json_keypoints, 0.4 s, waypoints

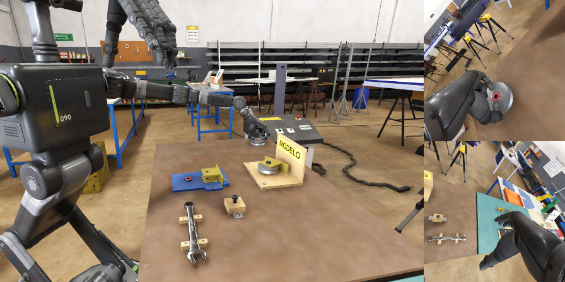R 493 -212 404, 0 0 -100, 100 0 0, 96, tips 15 -12 123, 21 106 124, 4 106 125, -13 107 122, -28 104 102. L 570 616 17, 0 0 -100, -97 -25 0, 18, tips 16 -23 107, 17 -69 108, 6 -44 66, -10 -42 58, -22 -41 52. Base. Camera 728 -525 394, -32 89 -32, 94 34 -1
{"right": {"points": [492.9, -211.8, 523.9, 435.0, -211.5, 403.8, 551.0, -211.7, 404.0], "thumb": [14.9, -12.0, 123.1], "index": [21.1, 105.6, 124.2], "middle": [3.9, 106.3, 125.3], "ring": [-12.5, 106.7, 121.6], "little": [-28.1, 104.4, 102.2]}, "left": {"points": [570.6, 615.3, 136.6, 551.9, 610.7, 16.6, 589.0, 620.4, 16.6], "thumb": [16.5, -23.4, 106.6], "index": [16.9, -69.5, 107.9], "middle": [6.4, -43.9, 65.9], "ring": [-9.8, -41.6, 58.1], "little": [-22.2, -40.6, 52.4]}, "base": [0.0, 0.0, 0.000]}

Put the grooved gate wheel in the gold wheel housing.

{"right": {"points": [492.7, -211.7, 523.9, 435.0, -211.4, 403.8, 551.0, -211.6, 404.1]}, "left": {"points": [570.4, 615.7, 140.9, 551.0, 611.0, 20.9, 589.3, 621.0, 20.8], "thumb": [16.3, -23.1, 106.6], "index": [16.8, -71.1, 107.9], "middle": [6.4, -43.5, 73.4], "ring": [-9.8, -40.4, 64.0], "little": [-21.2, -39.3, 56.7]}, "base": [0.0, -0.1, 0.000]}
